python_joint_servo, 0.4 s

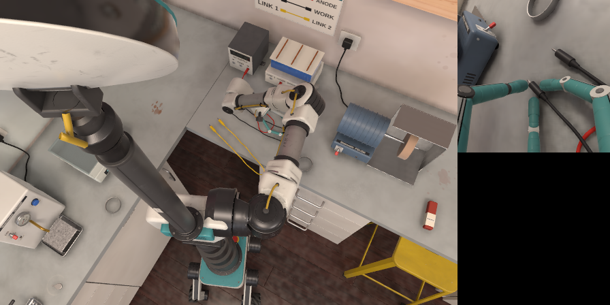R joints 90 18 -127 91 90 -106 1, 498 -280 923, -25 -76 -60, 18 57 -80, 18, tips 0 -15 200, 14 8 199, -13 8 200. Torso joints 452. Base. Camera -176 -207 2282, 37 12 -92, 11 -99 -8
arm.servo_j([1.564, 0.320, -2.223, 1.596, 1.565, -1.846, 0.024])
arm.gripper.move(0.018)
arm.move_thumb(0.000, -0.015, 0.200)
arm.move_index(0.014, 0.008, 0.199)
arm.move_middle(-0.013, 0.008, 0.200)
torso.move(0.452)
base.move(0.000, 0.000, 0.000)

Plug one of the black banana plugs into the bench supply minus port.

arm.servo_j([1.550, 0.326, -2.230, 1.590, 1.546, -1.830, 0.027])
arm.move_thumb(0.000, -0.016, 0.199)
